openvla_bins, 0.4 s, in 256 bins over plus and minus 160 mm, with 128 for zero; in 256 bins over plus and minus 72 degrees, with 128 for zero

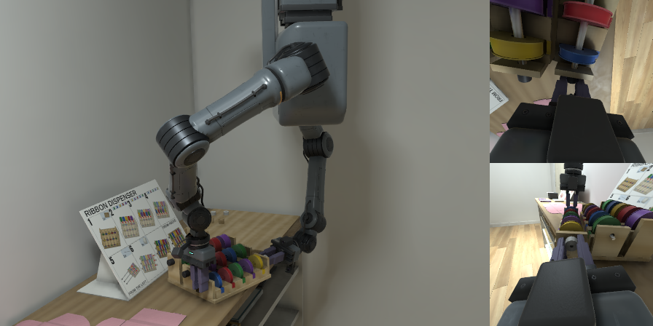R 68 314 1600, -70 16 -70, -70 -35 62, 24. L -128 354 1407, 3 98 20, 71 12 -69, 19. Base. Camera 677, -3 -98 -20

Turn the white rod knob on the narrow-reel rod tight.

128 128 128 107 133 107 42 128 128 128 128 128 128 0 128 128 128
